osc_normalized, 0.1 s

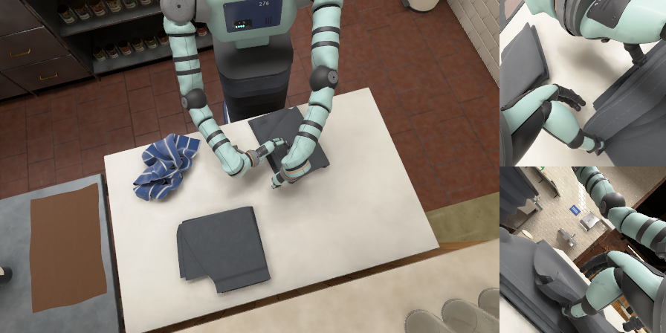R 455 31 900, -21 57 -80, -28 74 61, 59, tips 13 3 104, 18 75 106, 3 75 105. L 580 44 895, -15 41 -90, -31 85 43, 59, tips 13 -3 105, 18 -75 105, 3 -75 106. Base. Camera 828 -89 1943, -29 0 -96, 14 99 -4

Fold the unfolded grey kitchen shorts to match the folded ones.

[0.003, -0.003, 0.008, -0.027, 0.001, 0.000, -0.57, 0.001, -0.023, 0.000, 0.000, 0.023, 0.000, 0.000, 0.017, 0.000, 0.000, 0.005, 0.006, -0.013, -0.012, 0.000, -0.51, 0.000, 0.000, 0.000, 0.000, 0.000, 0.000, 0.000, -0.011, 0.000, 0.000, 0.000, 0.000]
